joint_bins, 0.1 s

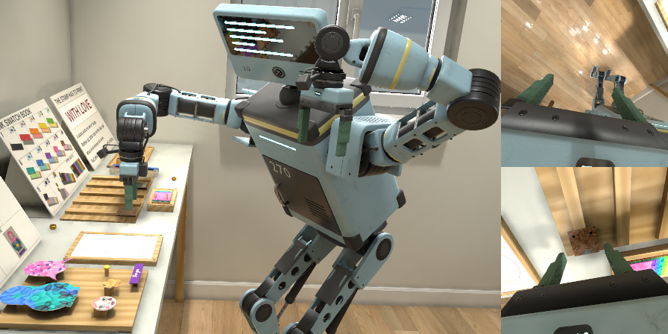R joints 132 41 -102 101 -84 82 89, 530 -206 852, 0 0 -100, -51 -86 0, 71. L joints 33 122 37 117 -43 103 -137, 327 339 1135, 0 0 -100, 0 -100 0, 110. Torso joints 327. Base. Camera 1059 1113 1378, -56 -78 -28, -82 56 7

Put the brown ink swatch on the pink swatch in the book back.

128 127 128 127 128 128 128 156 128 128 128 128 128 128 128 255 128 128 128 128
